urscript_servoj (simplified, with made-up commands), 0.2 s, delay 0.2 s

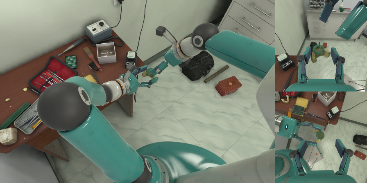R joints -44 31 87 -7 49 163, 448 154 251, 22 42 -88, 89 -45 0, 85. L joints 29 8 142 93 56 19, 442 185 182, 67 -70 -24, -72 -69 0, 61. Torso joints 421. Camera 11 202 802, 48 3 -88, 13 -99 4
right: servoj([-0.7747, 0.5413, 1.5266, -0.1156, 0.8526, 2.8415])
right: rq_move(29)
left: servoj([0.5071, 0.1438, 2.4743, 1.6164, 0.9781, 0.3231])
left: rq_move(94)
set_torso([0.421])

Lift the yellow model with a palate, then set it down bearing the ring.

right: servoj([-0.7742, 0.5443, 1.5221, -0.1133, 0.8564, 2.8410])
right: rq_move(0)
left: servoj([0.5148, 0.1449, 2.4758, 1.6208, 0.9796, 0.3171])
left: rq_move(119)
